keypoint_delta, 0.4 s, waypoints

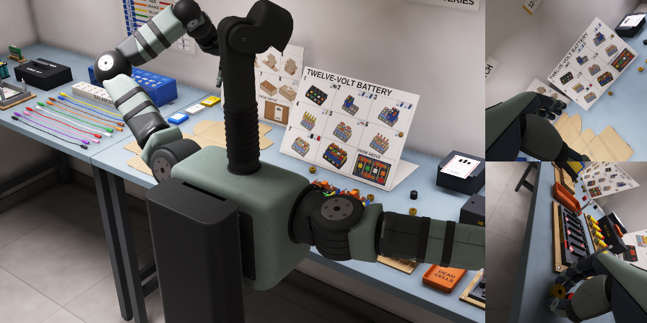R 632 1070 1035, -1 100 1, -23 -1 97, 16, tips 13 25 105, 20 54 105, 5 53 105, -8 34 55. L -70 686 1653, 0 100 0, -63 0 -77, 81, tips 13 10 103, 18 -89 104, 3 -89 105, -11 -90 102. Base. Camera 1087, -3 50 87, 100 6 0

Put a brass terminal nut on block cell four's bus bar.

R499474501496499516504499484t501511497i499495498m500494498r500500496 L500500500500500500500500500 B500500500
